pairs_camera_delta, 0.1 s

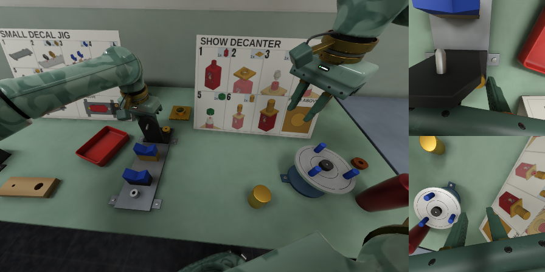R 228 -60 340, 0 63 77, -52 -66 54, 34. L -189 -32 504, 0 63 78, -96 -22 19, 35. Base. Camera 1208, 0 -64 -77

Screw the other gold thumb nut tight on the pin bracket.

R: position x=+0 y=+0 z=+0 | L: position x=-1 y=+0 z=+0 rotation rx=+0.0 ry=-16.0 rz=-19.4 grip=+3 | base forward=+0 left=+0 turn_left=+0.0
